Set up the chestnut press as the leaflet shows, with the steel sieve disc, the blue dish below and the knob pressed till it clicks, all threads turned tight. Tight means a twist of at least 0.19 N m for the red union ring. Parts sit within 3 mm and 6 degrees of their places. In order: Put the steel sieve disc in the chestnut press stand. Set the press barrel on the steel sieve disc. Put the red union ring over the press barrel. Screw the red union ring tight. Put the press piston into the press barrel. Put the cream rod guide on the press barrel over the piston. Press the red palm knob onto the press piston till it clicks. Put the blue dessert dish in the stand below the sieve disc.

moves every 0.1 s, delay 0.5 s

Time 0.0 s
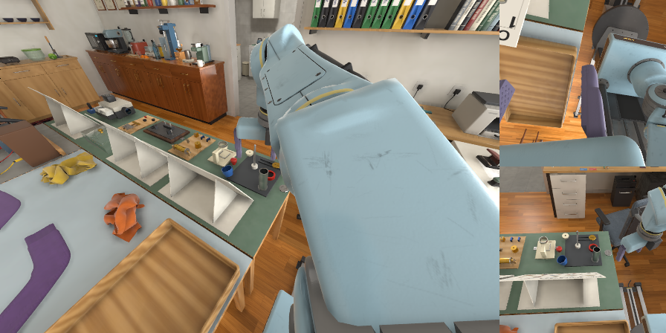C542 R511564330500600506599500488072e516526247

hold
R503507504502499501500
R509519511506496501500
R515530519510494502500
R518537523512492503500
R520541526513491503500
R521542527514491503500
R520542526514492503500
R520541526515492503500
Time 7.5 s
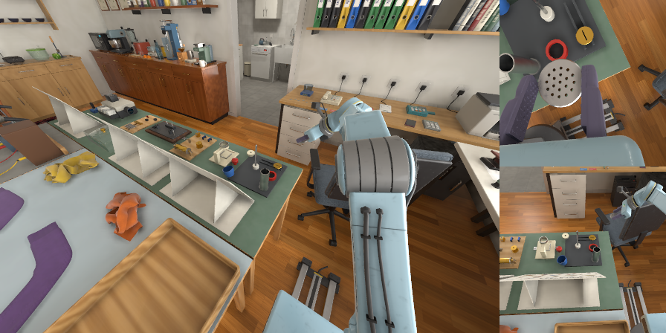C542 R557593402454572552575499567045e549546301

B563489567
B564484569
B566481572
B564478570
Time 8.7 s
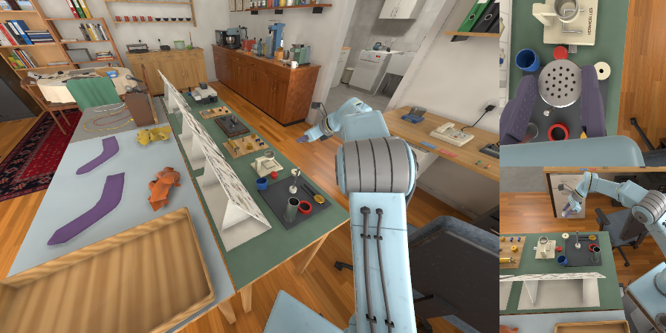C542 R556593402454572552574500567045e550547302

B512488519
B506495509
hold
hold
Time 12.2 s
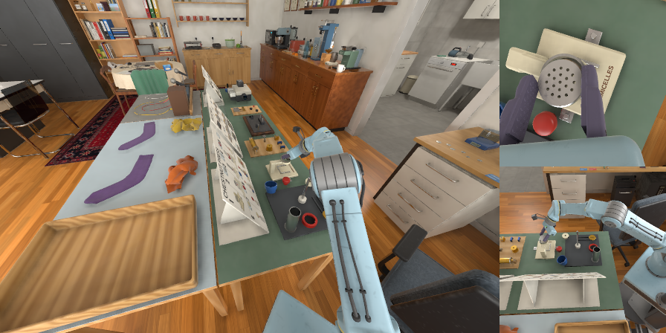C542 R548629419453572551574501567045e548570318

R500500500500500500513
hold
hold
hold
hold
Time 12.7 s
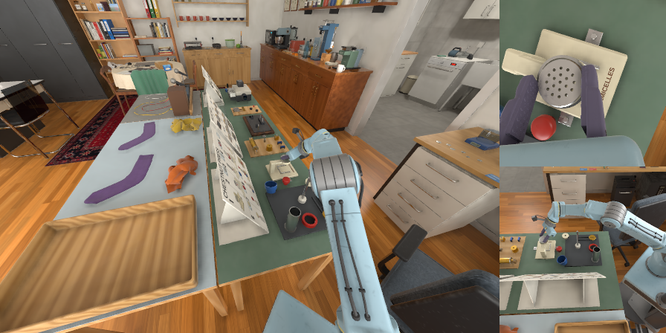C542 R548630419453572551574501567045e548570318

hold
hold
hold
R502488492
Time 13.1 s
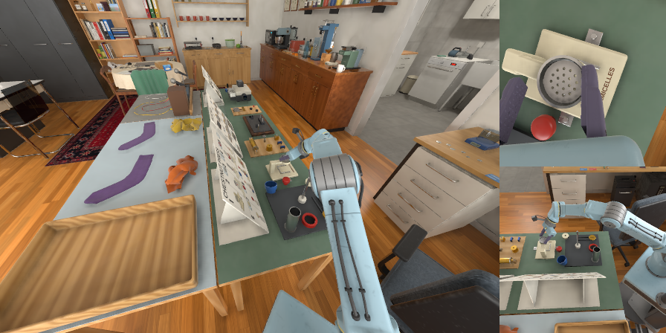C542 R548630419453572551574501567058e548570318

R503476481e494474484
R502472466502501501500e492460473
R501478455
R500481449502501502500
R500482447502501502500
R500485446501501501500
R499487446501501501500
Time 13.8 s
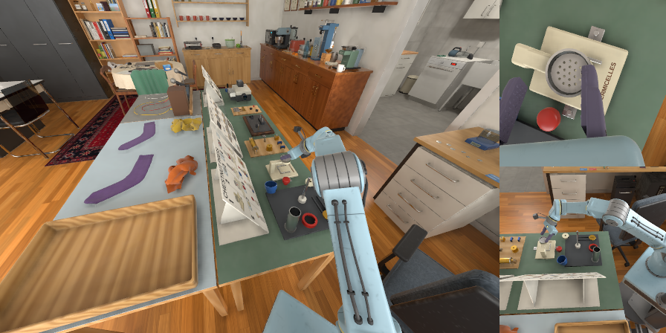C542 R548623413453571551574501567058e546560312

R499492446502501502500
R500497445502501502500
R501502445501501502500
R500507446501501502500
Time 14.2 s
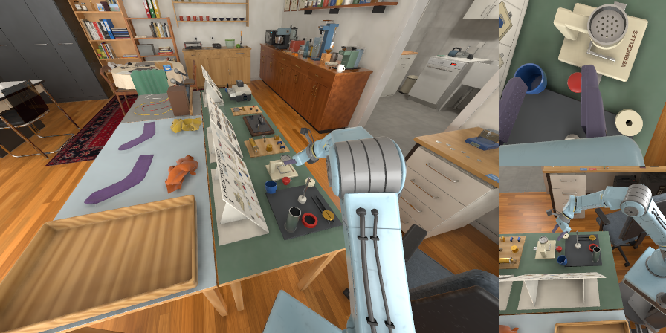C542 R549614388452568555576500566058e546541294

R500512447502501502500
R501514448502502501500
R501515449501502501500
R500515453501501501500
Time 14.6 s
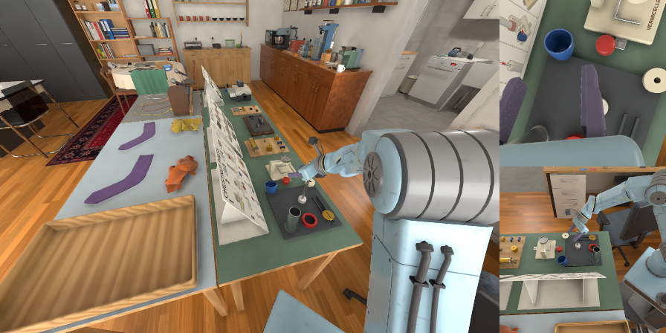C542 R549612367451565558577500564058e548529276

R500513463501500501500
R500508474501500501500
R500504487
hold
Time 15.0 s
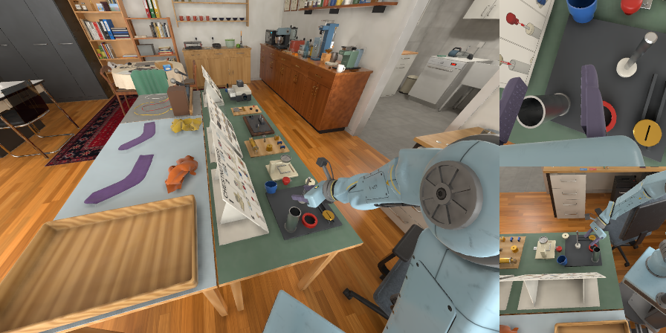C542 R549618342451562562578500562058e552523264

hold
hold
R494508506e492505513
R489515512
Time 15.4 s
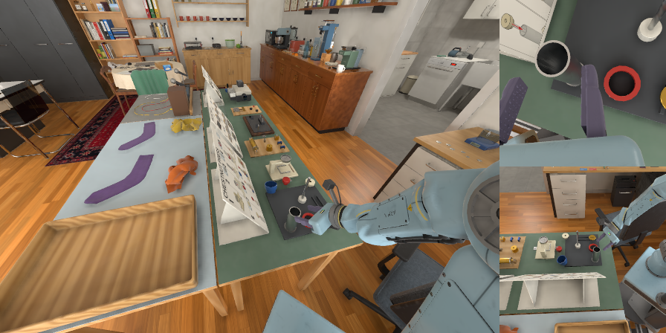C542 R549622330451560563579500562058e553522259

R486517514
R489514511
R491511508
R493507506
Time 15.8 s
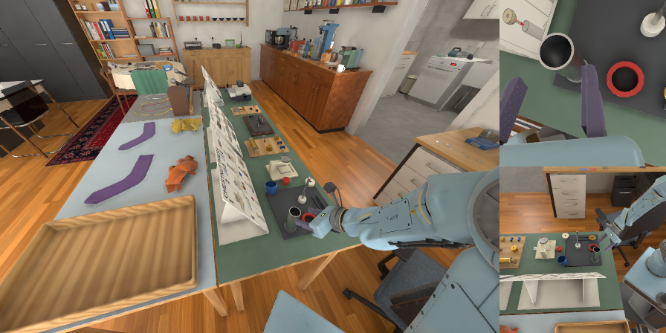C542 R548622330451560563579500562058e552523262

R495505504
R495505503
hold
R499501500
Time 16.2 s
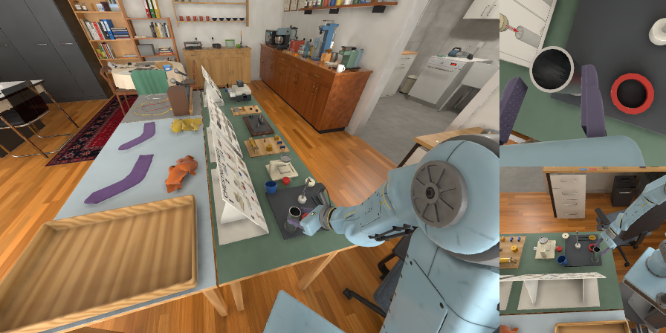C542 R543629336451560562578500562058e548526271

hold
R500500500500500500460
R500500500500500500460
R500500500500500500460
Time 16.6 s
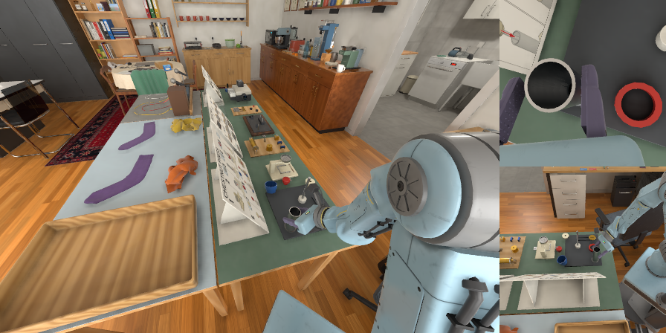C542 R541631337451560563578500562058e547528274

R500500500500500500460
R500500500500500500490
R500500500500500500490
R500500500500500500490
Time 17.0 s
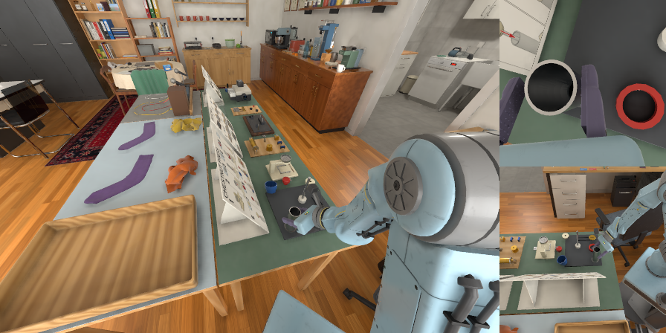C542 R541631337451560563578500562054e547528274

hold
hold
hold
hold
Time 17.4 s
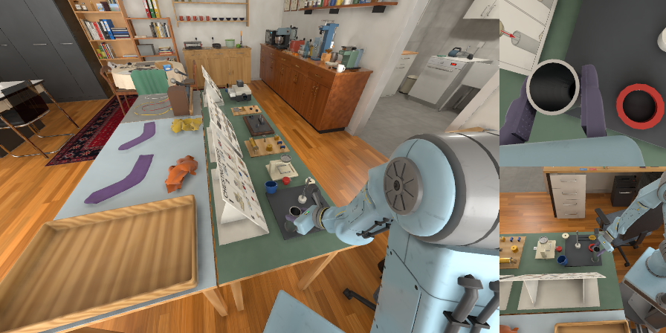C542 R541631337451560563578500562040e547528274

R501488503
R503477509
R506474522501500501500
R509476536503499503500
R512478544504498504500
R513478547504499503500
R513481548504499503500
R513482548504498504500
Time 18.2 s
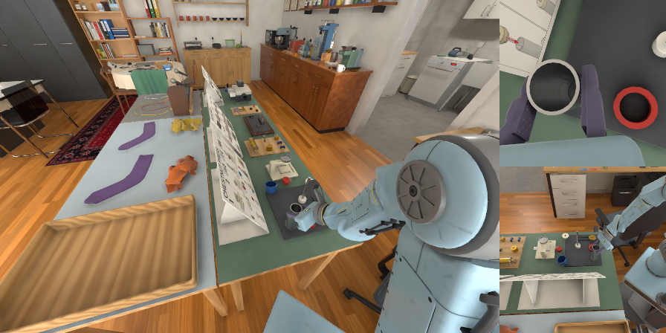C542 R541625340450560563578500562040e548526269

R514484548504498504500
R513486550505499503500
R513488550505499503500
R514490551504499504500e506525534
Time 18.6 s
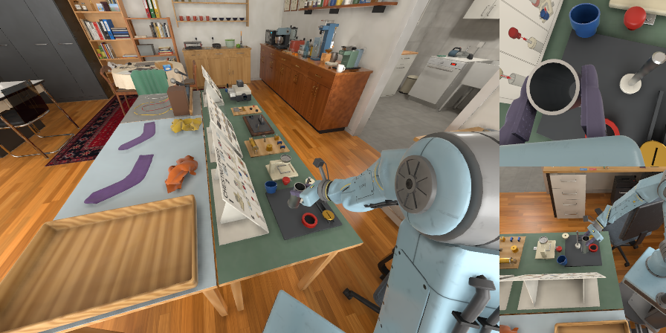C542 R547614362446554565577500564040e550529277

R514491548504499504500
R512493545504499503500
R510494535504499502500
R507496525
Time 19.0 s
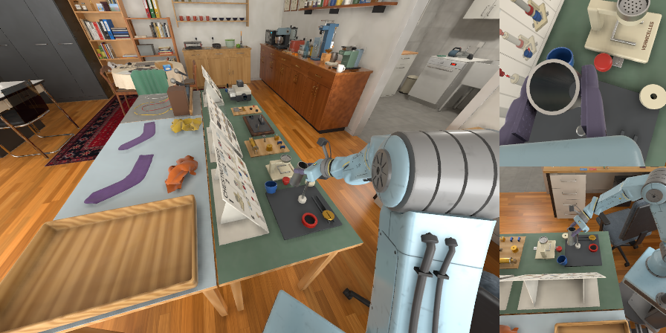C542 R552609381442548566575500566040e553537290

R504498512501500501500
hold
hold
R499500500
